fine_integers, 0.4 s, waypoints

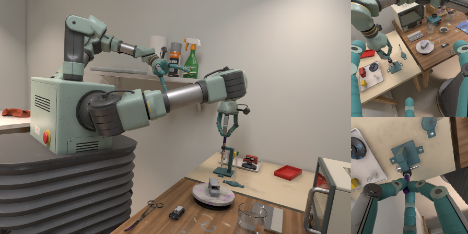R 583 -266 179, 0 1 -100, -82 57 0, 2, tips 0 -13 147, 4 3 145, -8 6 146. L 452 -42 393, -5 -87 -49, -95 -11 29, 142, tips 0 82 147, 71 -41 147, -71 -41 147. Base. Camera -286 -778 370, 72 68 -14, 69 -71 9
58335,-26624,17895,-14619,27763,66,220,0,-1316,14680,383,270,14510,-757,566,14611,45171,-4192,39287,17301,-13007,7051,14210,0,8201,14657,7111,-4103,14652,-7108,-4103,14653,0,0,0

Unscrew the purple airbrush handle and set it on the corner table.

58709,-26908,18141,-26488,16814,38,1211,0,1047,13225,-1012,-1227,13212,944,-1329,13111,45218,-4196,39270,17294,-12997,7051,14210,0,8201,14657,7110,-4103,14652,-7109,-4103,14653,2,-6,1
